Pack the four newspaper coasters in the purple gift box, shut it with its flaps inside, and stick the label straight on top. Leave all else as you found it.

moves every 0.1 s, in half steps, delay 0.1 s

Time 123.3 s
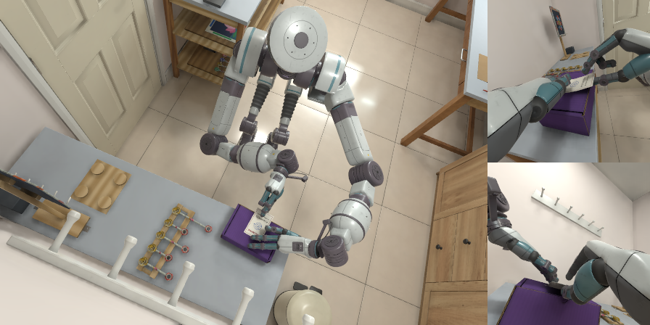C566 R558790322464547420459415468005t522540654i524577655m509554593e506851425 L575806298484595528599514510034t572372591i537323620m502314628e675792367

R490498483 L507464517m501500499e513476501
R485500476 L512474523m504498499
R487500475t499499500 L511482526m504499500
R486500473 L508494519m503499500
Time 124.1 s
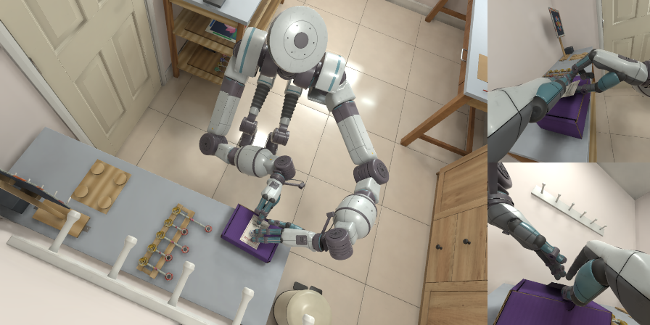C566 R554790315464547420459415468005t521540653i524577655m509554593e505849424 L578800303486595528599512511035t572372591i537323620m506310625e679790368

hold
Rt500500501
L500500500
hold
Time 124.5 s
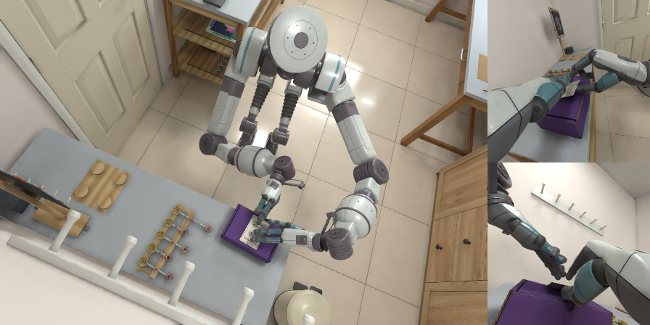C566 R554790314464547420459415468006t521539654i524577655m509554593e505849424 L578800303486595528599512511035t572372591i537323620m506310626e679790368

hold
hold
R500500503t501500500e493494497
Re493494497
Rt501500499
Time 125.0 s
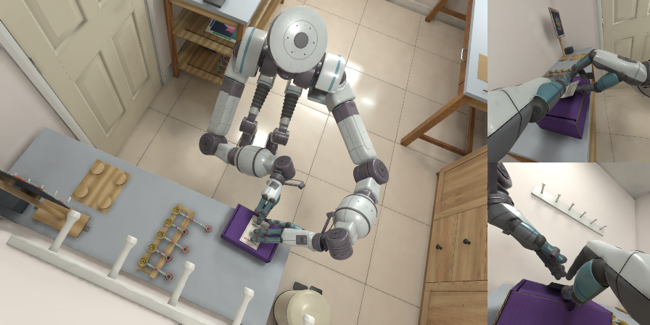C566 R554790315464547420459415468005t521540654i524577655m509554593e504849424 L578800303486595528599512511035t572372591i537323620m506310626e679790368

hold
R502498499
hold
hold
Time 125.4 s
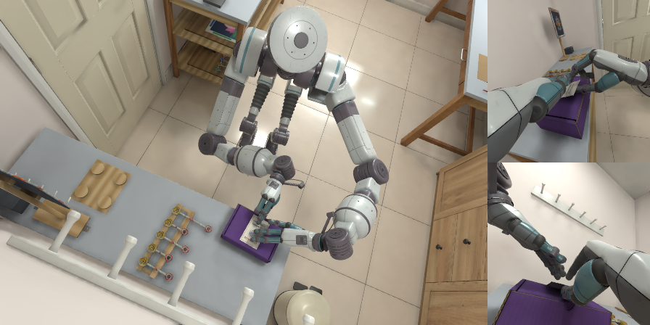C566 R554790315464547420459415468005t522540653i524577655m509554593e504849424 L578800303486595528599512511035t572372591i537323620m506310626e679790368

hold
R500500500500498500500 L499500496504506492500
R499500498500496500500t499500500 L500502490508510484500
R497502500500496500500 L497506490508510484500
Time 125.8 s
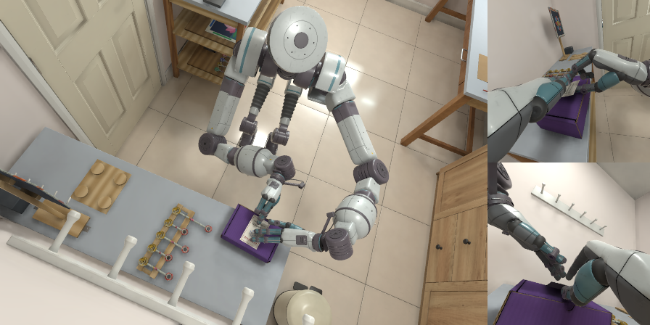C566 R555790315465547419459415468005t522540653i524577655m509554593e504849424 L578800303489595530599509509035t572372591i537323620m506310626e675787366

R497502500t499500501 L498514494507506490500
L502518496
L502520499
L500522500499500498500
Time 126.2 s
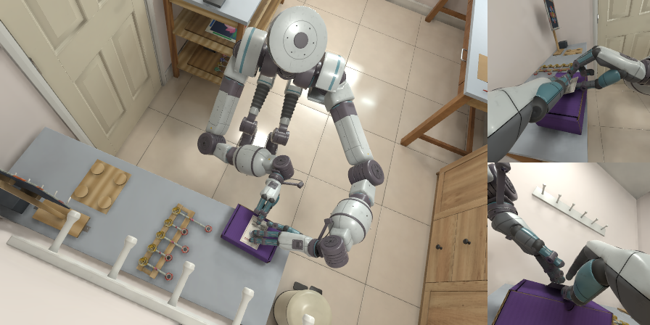C566 R554790315466547419460415467006t521539654i524577655m509554593e503849425 L578803302496594534600502505035t572372591i537323620m506310626e671787365

L498522501
Rt501501500 L500526500
Rt501501499 L500528500m498503503
L497524500
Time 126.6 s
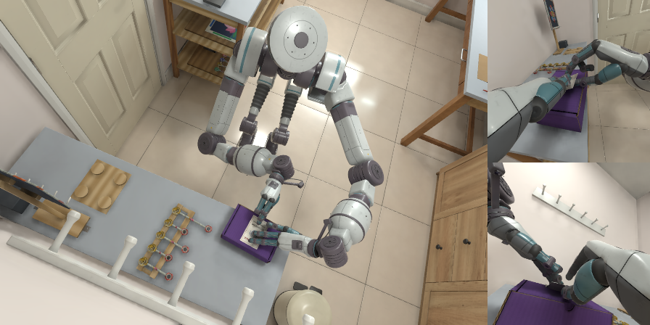C566 R554790315466547419460414468005t521540654i524577655m509554593e503849425 L579806302494594533600504506037t572372591i537323620m509306621e673790366

Lm495506507
Lm494506507
hold
L498512501m493506507
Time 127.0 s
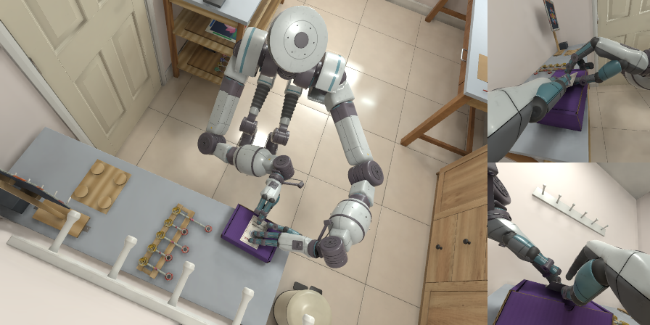C566 R554790315466547419460414468005t521540653i524577655m509554593e503849425 L578807302492594533600506505037t572372591i537323620m510306620e673790366

Lm493506507
Lm492507508
L497514500
R498504497 L499520498m493508509
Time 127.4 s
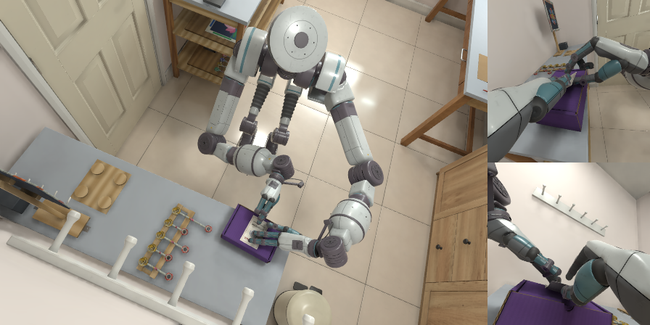C566 R554790315466547419460414468005t522540653i524577655m509554593e503849425 L578807302492594533600506505037t572372591i537323620m508307620e673791366

R497506495 L499526498m493508509
R497508495 L499530498m492508510
L497528500m492509511
L497526500m492511513
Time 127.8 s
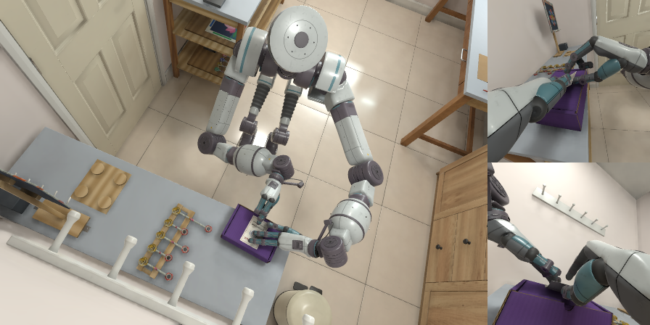C566 R554790315466547419460414468005t522540653i524577655m509554593e503849425 L578808302491594532600508505038t572372591i537323620m508305618e674792367

Lm491513515
Lm491514516
Lm491515517
Lm491516518
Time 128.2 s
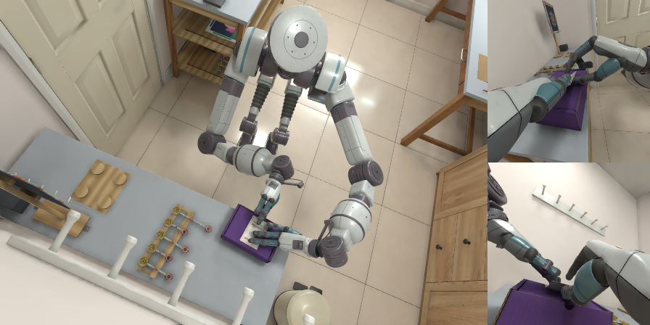C566 R554790315466547419460414468005t522540653i524577655m509554593e503849425 L578808302489594532599509505038t572372591i537323620m508305619e674793367

Lm490518519
R498504494 Lm490519519
R497506492 Lm490519520
Lm491520520
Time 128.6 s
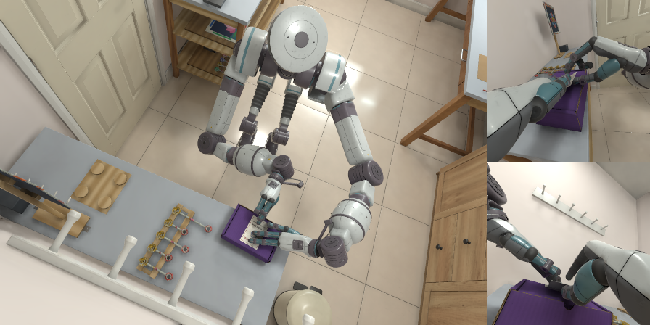C566 R554790314466547419460414468005t522540653i524577655m509554593e503849425 L578808302489594532599510505037t572372591i537323620m507307622e674793367

Lm491521520
Lm491520519
Lm491521520
Lm491522520
R502504499 Lm491522521
R502504503 Lm491523521
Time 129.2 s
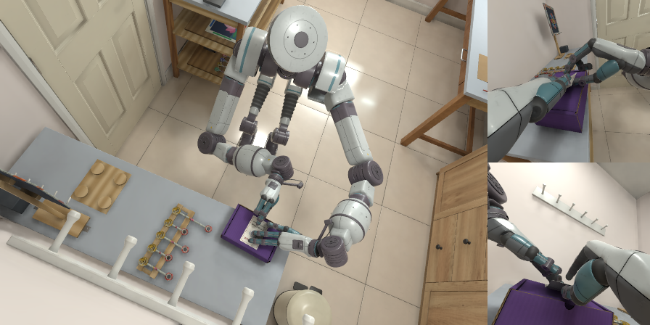C566 R554791314466547419460414468005t522540653i524577655m509554593e503849425 L578808302488594532599511505036t572372591i537323620m506308623e674793367

R503504505
R503502505 Lm492524521
R503502505 Lm492524522
R505502507 Lm492525522
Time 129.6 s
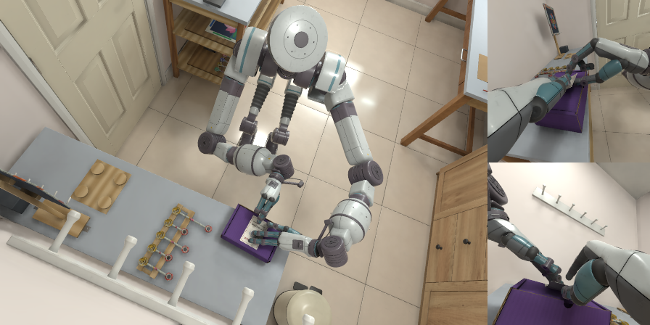C566 R555791316466547419460414468005t522540653i524577655m509554593e503850425 L577807302488594532599511505036t572372591i537323620m506309624e674793367

R506504505
R506504505
R503504505 Lm492525522
R503504505 Lm492526522
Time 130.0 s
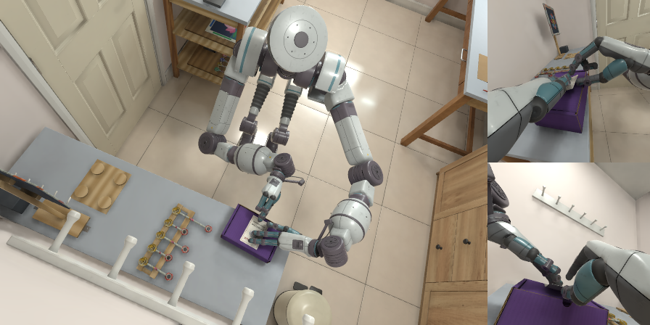C566 R556790318466547419460414468005t522540653i524577655m509554593e504851426 L577807302488594532599511505036t572372591i537323620m506309624e674793367

R503504505 Lm492526523
R506504505
Lm493526523
R502502499
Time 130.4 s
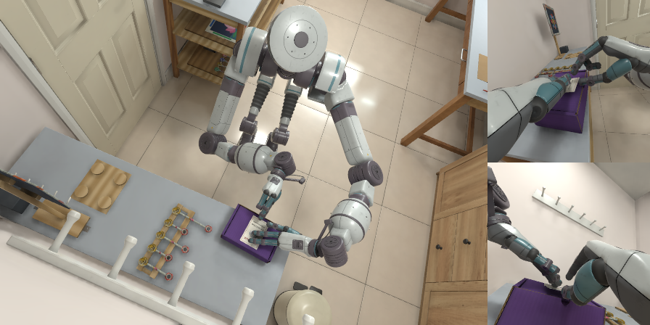C566 R557791320466547419460414468005t522540653i524577655m509554593e505851426 L577807302488594532599511505036t572372591i537323620m506309624e674793367

Re493494497 Lm493527523
hold
R499504496
R498508504 L502526496m493527523
